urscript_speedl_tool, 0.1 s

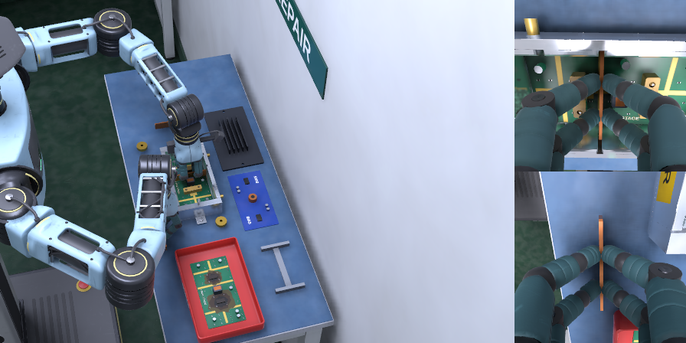R -180 1523 1091, 0 100 0, 96 0 27, 0, tips 19 -6 130, 19 8 130, -19 8 130, -19 -6 131. L -125 1520 1266, 0 100 1, 28 1 -96, 0, tips 19 8 130, 19 -6 131, -19 -6 131, -19 8 131. Base. Camera 2349, 2 77 64, 100 -3 0

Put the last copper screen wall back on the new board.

speedl(in_tool([0.020, 0.031, -0.095, 0.00, 0.00, -0.35]), a=5) # right
rq_move(255) # right
set_thumb([0.000, 0.000, 0.000]) # right
set_index([0.000, 0.000, 0.000]) # right
set_middle([0.000, 0.000, 0.000]) # right
set_ring([0.000, 0.000, 0.000]) # right
speedl(in_tool([0.000, 0.000, -0.011, 0.00, 0.00, 0.00]), a=5) # left
rq_move(252) # left
set_thumb([0.000, 0.016, 0.000]) # left
set_index([0.000, -0.022, 0.000]) # left
set_middle([0.000, -0.022, 0.001]) # left
set_ring([0.000, 0.015, 0.001]) # left
set_base([0.000, 0.000, 0.00])
